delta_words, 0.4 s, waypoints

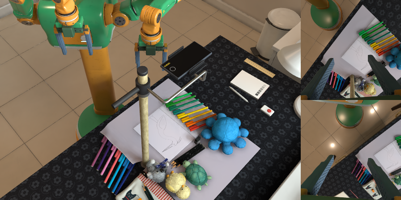R -256 722 748, 0 100 0, 100 0 -2, 80. L 0 795 740, 0 100 0, 100 0 -2, 80. Camera 1810, 0 80 60, 100 0 0

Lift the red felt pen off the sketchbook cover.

R down 95 L down 95 tipaway 0
